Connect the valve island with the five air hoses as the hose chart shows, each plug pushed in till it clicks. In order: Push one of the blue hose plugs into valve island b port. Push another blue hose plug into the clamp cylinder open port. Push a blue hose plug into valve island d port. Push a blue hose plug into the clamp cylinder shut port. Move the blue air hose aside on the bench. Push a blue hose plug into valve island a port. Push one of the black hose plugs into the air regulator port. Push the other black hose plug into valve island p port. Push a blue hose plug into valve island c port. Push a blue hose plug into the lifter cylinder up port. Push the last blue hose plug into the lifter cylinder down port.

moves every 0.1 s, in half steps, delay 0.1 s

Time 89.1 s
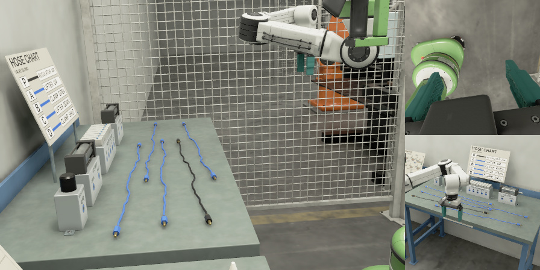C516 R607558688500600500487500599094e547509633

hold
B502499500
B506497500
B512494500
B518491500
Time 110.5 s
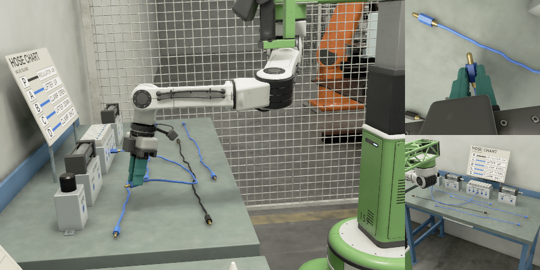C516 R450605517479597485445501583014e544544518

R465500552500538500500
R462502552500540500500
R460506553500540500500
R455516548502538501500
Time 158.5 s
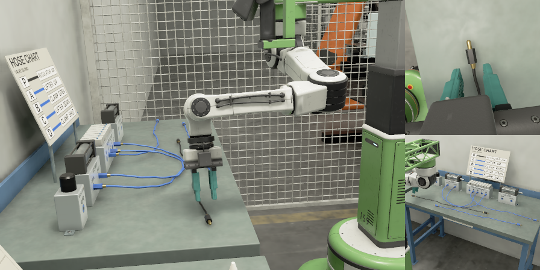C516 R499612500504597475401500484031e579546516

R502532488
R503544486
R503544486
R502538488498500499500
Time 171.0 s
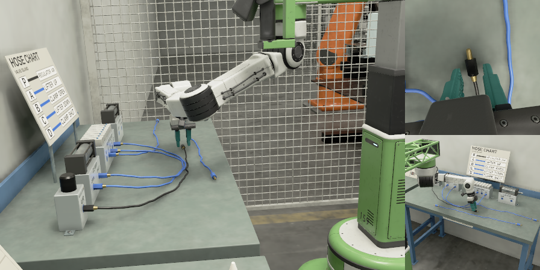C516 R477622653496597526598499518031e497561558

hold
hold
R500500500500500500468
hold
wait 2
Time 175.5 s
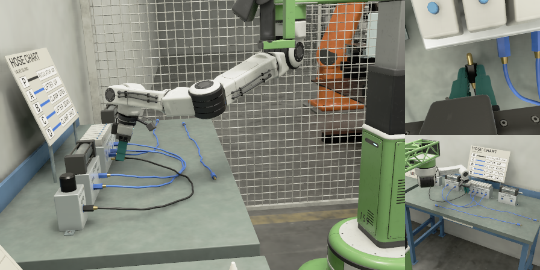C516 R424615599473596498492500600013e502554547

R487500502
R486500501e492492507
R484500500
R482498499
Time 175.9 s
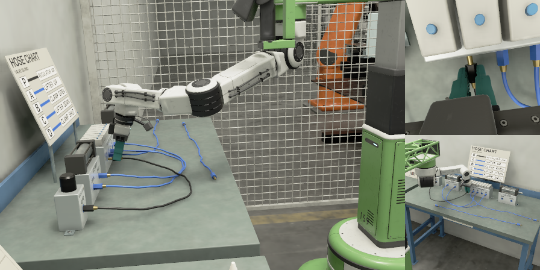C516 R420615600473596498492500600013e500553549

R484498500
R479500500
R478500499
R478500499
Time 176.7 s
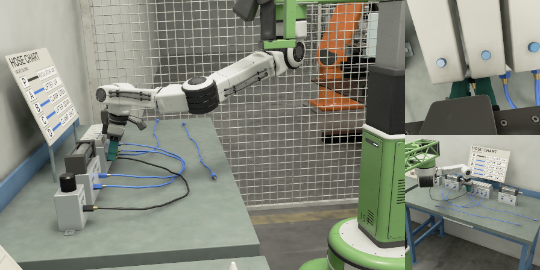C516 R417614599476597497492501600013e498553552

R497502501
R499500502
R502500501
hold
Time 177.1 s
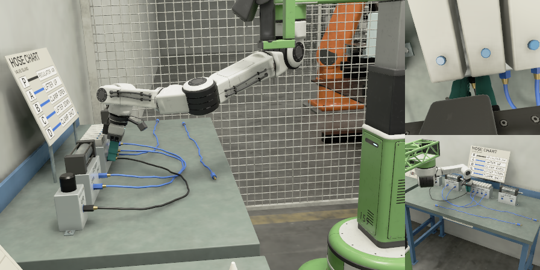C516 R417614599474596497492501600013e498553551

hold
R501500503500500500518
hold
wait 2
R502500501
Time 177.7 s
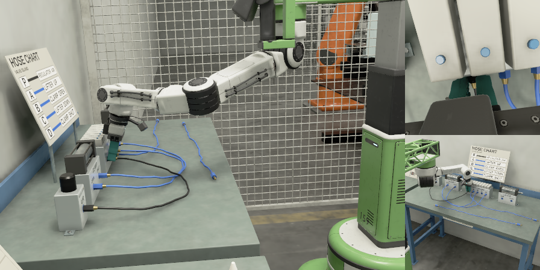C516 R417615599473596497492501600024e498553551

hold
hold
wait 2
R522470501500498500500
R543442501500494500500e514470471
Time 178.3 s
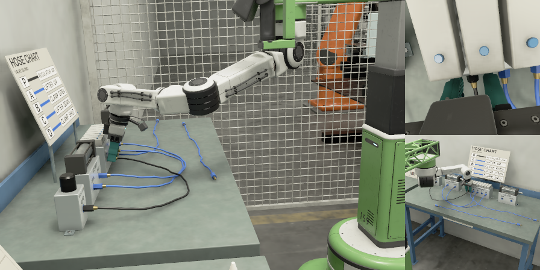C516 R417614599474596497492501600031e499553550

R559434496500482500500e520466463
R566448493500468500500e524478465
R569466486500462500500e527492467
R572482480501462498500e528496470
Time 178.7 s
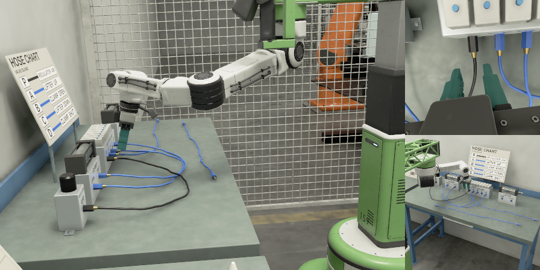C516 R430602599474596493476500597031e504548543

R572494478501462498500
R569500478501460498500
R567504477501460498500
R564502478498462499500
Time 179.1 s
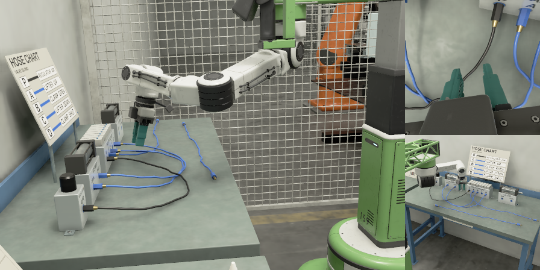C516 R445601595477596487450499587031e511550537

R564502478498462499500e526510482
R563504480501462498500e526506482
R562504479501462498500e523488478
R561502481501462498500e520466477
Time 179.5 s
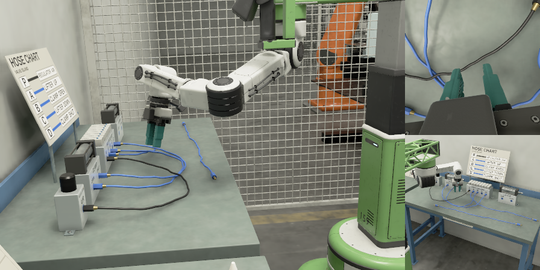C516 R458602590481596481428499569031e517550533

R562502482498462499500e517460477
R563502480500460500500e520466479
R563502480501462498500e523470478
R563502480501462498500e526474478
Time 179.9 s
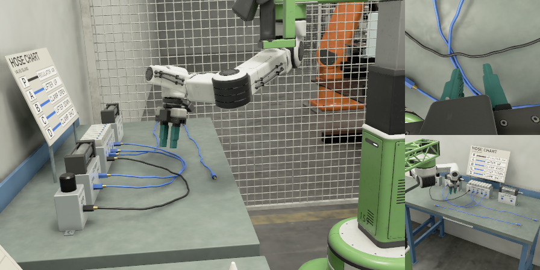C516 R472602586487596477411499546031e522543528

R565502481501462498500e528486481
R565502481500462500500e531490481
R568504480500462500500e536496481
R569508478501462498500e540500481
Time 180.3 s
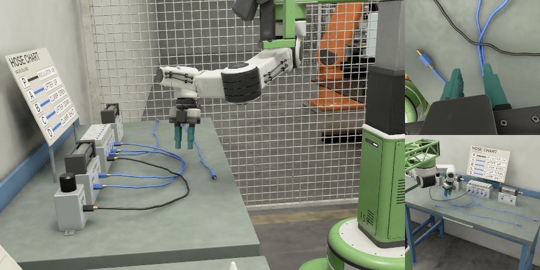C516 R485603582494597475402499520031e528540524

R570518477501462498500e546502479
R569528474500462500500e553508479
R559536475500466500500e548508483
R544538478501474498500e541512488
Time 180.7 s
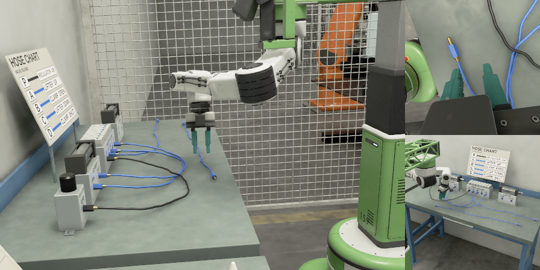C516 R500608577501597474400499492031e539542520

R525524488501486498500
R509508496500494500500
hold
hold
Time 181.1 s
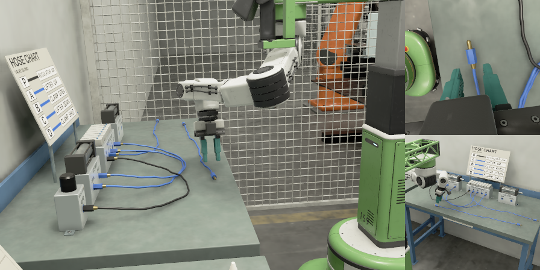C516 R505612575504597475402500483031e542543519

R499516493
R500532487498500499500
R504542484
R503544486
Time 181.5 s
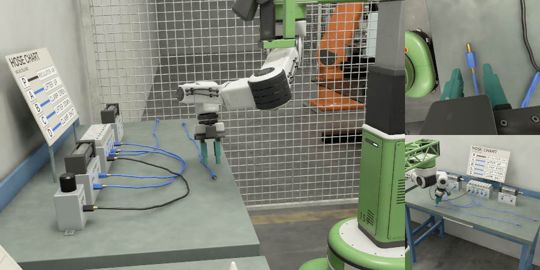C516 R505616573505597474402500483031e544546519

R502538488
R501526494e504506500
R501512498
hold
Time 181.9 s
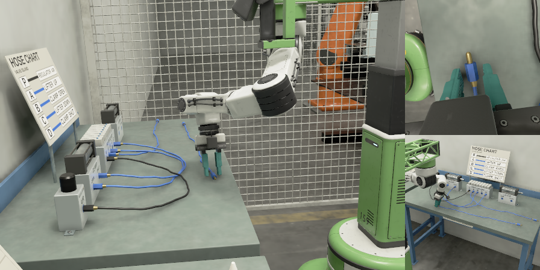C516 R505624571505597474402500483031e546548519

hold
R500498500500500500468
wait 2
R500500500
hold
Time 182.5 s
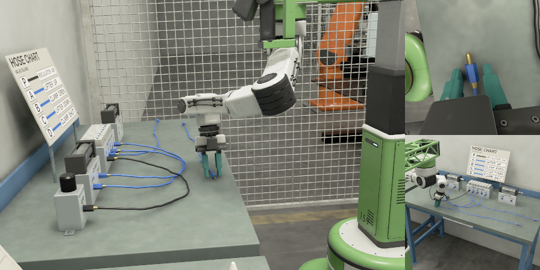C516 R505624571505597474402500483024e546548519

hold
hold
hold
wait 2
R497464510500506500500
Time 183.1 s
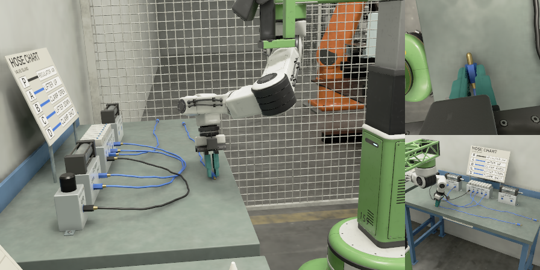C516 R505624571505597474402500483013e546548519

R493430521500516500500
R479418534500526500500
R464428544500534500500e440474517
R450450550498538499500e428484524
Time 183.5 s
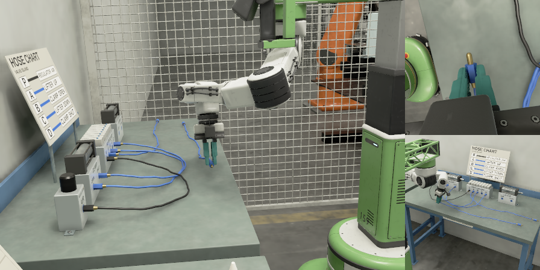C516 R502610576501597474400500496013e538541520

R439474553500540500500e426504535
R434490555501538498500
R434498553500538500500
R436500550500538500500
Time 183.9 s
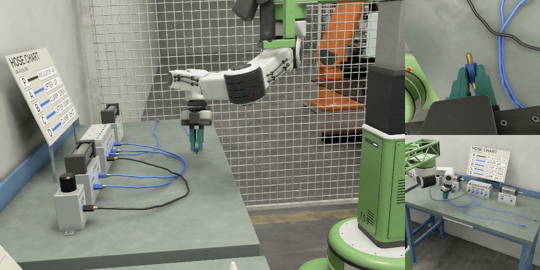C516 R489605587495597475403501524013e522541527

R437500548502538501500e446488536
R439498549502540501500e446470536
R439498549502540501500e449474538
R439500549500538500500e454488539
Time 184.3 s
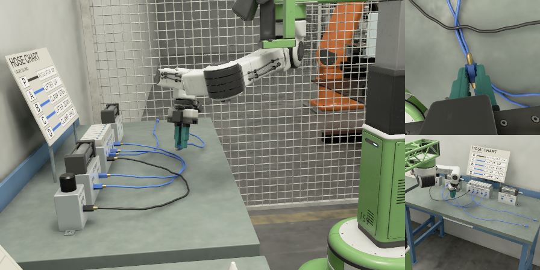C516 R475605597487597477414501551013e510537535

R440500547502538501500e461494538
R442500548501538503500e463490534
R439498549501538503500e466508536
R438498551500538500500
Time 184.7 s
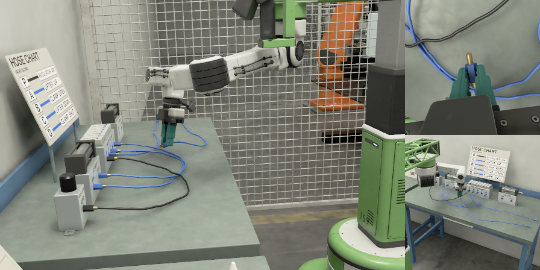C516 R464605606482597481429501570013e504536541

R439498549500538500500
R438500551502538501500
R437500552502540501500
R434500555500540500500
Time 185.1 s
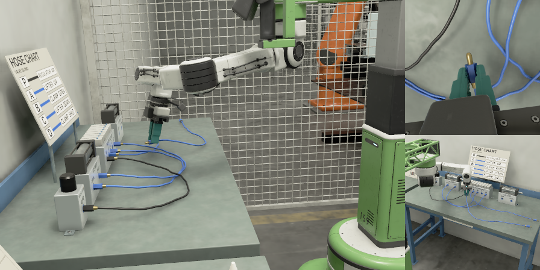C516 R449605618478597488455500589013e495538551

R429502555499538502500
R424514552501538503500e468508553
R423528545502536501500e473510549
R432540529502528501500
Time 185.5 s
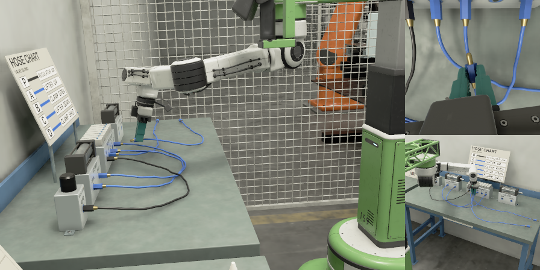C516 R433608629475597495482501598013e488539562

R445544513502518501500
R469530503
R490512501499502502500
R500500500
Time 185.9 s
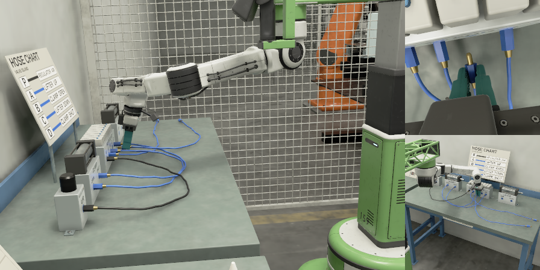C516 R423615631475597498493500600013e486543567

hold
hold
hold
R495498504
R488496509
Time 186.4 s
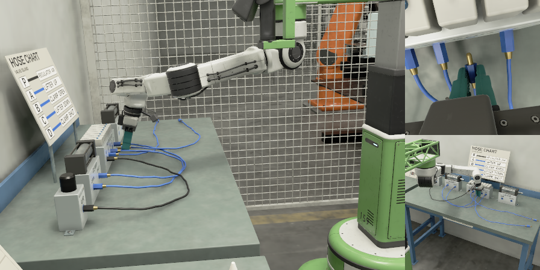C516 R423615632474597498493500600013e486543567

R484498509502500501500
R484498505
R483498502
R483498502500502500500
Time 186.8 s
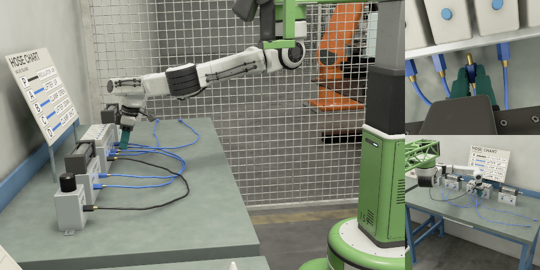C516 R420615633474596498493500600013e485543570

R482500499
R483500498
R480498498
R478500499
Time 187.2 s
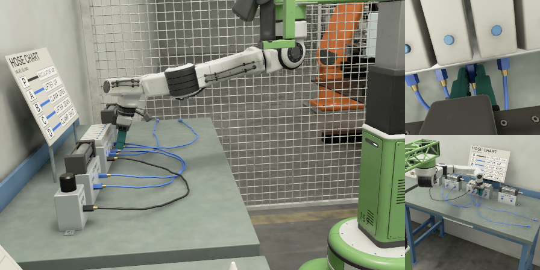C516 R417614633474597499494500600013e484544572

R478500499
R474500497
hold
hold
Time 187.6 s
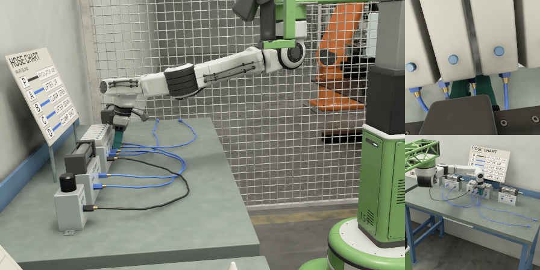C516 R414614633476597498494500600013e484544573

R491500500
R498500499
R501500498e501494494
R503500499
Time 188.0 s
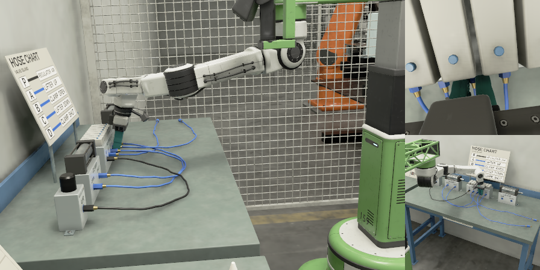C516 R414615633474597499494500600013e484544573

hold
hold
R503498499500500500518
hold
hold
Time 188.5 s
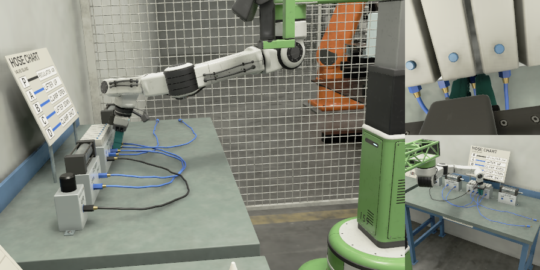C516 R414615633473596499494499600013e484543572

hold
hold
R502500501
hold
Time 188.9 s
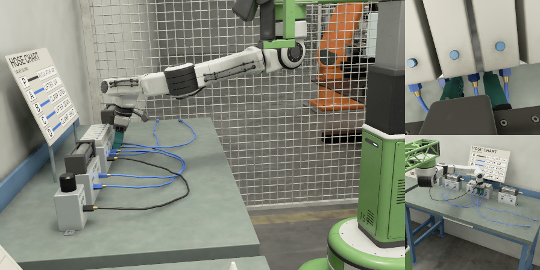C516 R415614633474596499494500600031e484543572

hold
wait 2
R520470502
R542442507500504500500
R556430526500516500500
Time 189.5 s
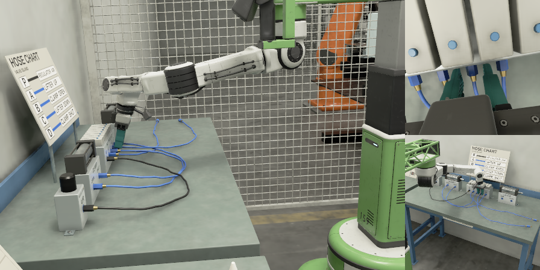C516 R419609633473596499495500600031e485541569

R559442551500528500500e497466496
R552464576500536500500e489476519
R543488592499538497500e482490541
R536502597499538497500
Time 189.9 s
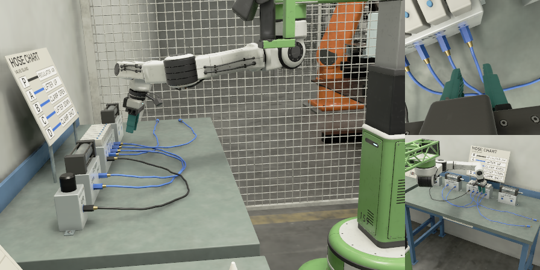C516 R430601648474596505518500598031e483536572

R532502595500538500500
R530502591502538501500
R532504588500538500500e487504552
R531504585500538500500e488500555
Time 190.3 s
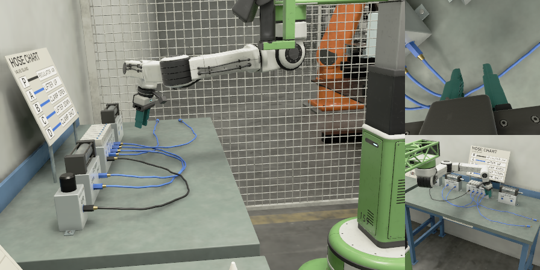C516 R436602668477597512545500589031e479537584

R529504584500538500500
R529506584500538500500
R529504584500538500500
R530502583500538500500
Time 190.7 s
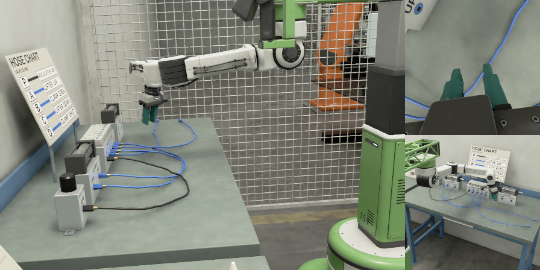C516 R442603686481597517568500573031e477539597

R530502583502538501500e498506563
R531502585502538501500e499502568
R531504585500538500500e504506568
R531504585500536500500e506508576
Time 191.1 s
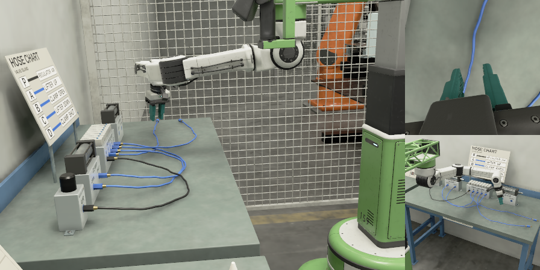C516 R448603704487597522586500551031e477540611

R533504586501536498500e510504578
R532504591500538500500
R533504593502538501500
R536504597502538501500
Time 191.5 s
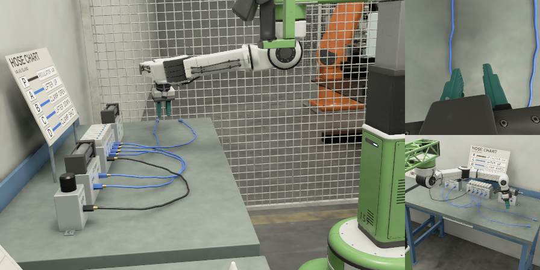C516 R454605723494597525597499526031e480542629

R538502598502536501500
R533504589500530500500
R527504572500522500500
R514502542502512501500
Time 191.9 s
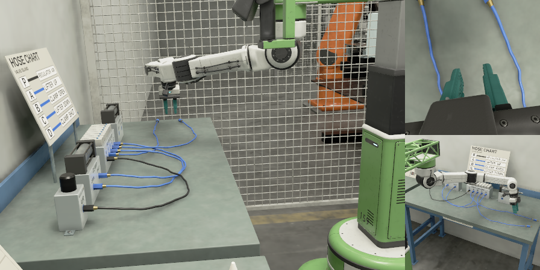C516 R461606742500597526600499504031e487543649

R506498515
hold
hold
hold
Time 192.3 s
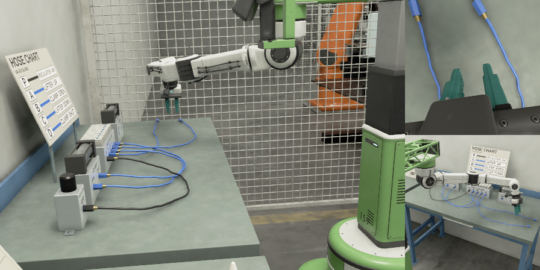C516 R462605744500596526600499502031e488543650

B503497500
B509488500
B517477500
B523467500
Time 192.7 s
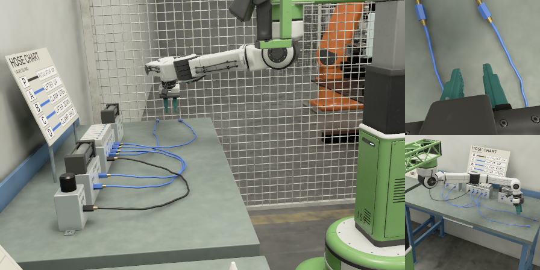C516 R457605749500596526600500502031e483543655

B527462500
B529461500
B527463500
R500500500 B522469500
